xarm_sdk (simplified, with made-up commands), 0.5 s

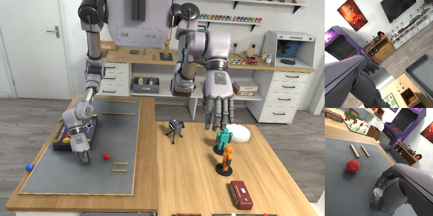R 306 -232 908, 0 0 -100, 85 53 0, 34, tips 15 22 125, 23 71 125, 5 71 126, -11 40 66, -27 38 59. L 589 256 1362, 0 0 -100, -100 0 0, 96, tips 15 12 123, 26 -105 124, 5 -106 125, -16 -106 122, -40 -102 103. Base. Camera 1207 87 1723, -87 4 -48, 1 100 7
right.set_servo_cartesian([306.4, -232.0, 908.5, 179.9, -0.2, 122.0])
right.set_gripper_position(298)
right.move_thumb(15.1, 22.2, 124.5)
right.move_index(22.6, 71.0, 125.2)
right.move_middle(5.0, 70.7, 125.6)
right.move_ring(-11.3, 39.8, 66.4)
right.move_little(-27.1, 37.7, 59.2)
left.set_servo_cartesian([589.4, 255.6, 1362.4, -180.0, 0.0, -90.0])
left.set_gripper_position(850)
left.move_thumb(15.0, 12.0, 123.1)
left.move_index(25.9, -105.4, 124.4)
left.move_middle(5.0, -106.2, 125.3)
left.move_ring(-16.1, -106.3, 121.7)
left.move_little(-39.7, -102.0, 103.2)
base.move(0.0, 0.0, 0.0)

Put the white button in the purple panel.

right.set_servo_cartesian([306.3, -232.0, 908.4, 179.9, -0.2, 122.0])
right.set_gripper_position(126)
right.move_thumb(15.1, 31.6, 124.5)
right.move_index(22.2, 61.2, 125.2)
right.move_middle(5.0, 59.8, 125.3)
right.move_ring(-11.3, 39.8, 66.6)
right.move_little(-27.5, 38.1, 58.5)
left.set_servo_cartesian([589.4, 255.6, 1362.3, -180.0, 0.0, -90.0])
base.move(0.0, 0.1, 0.0)
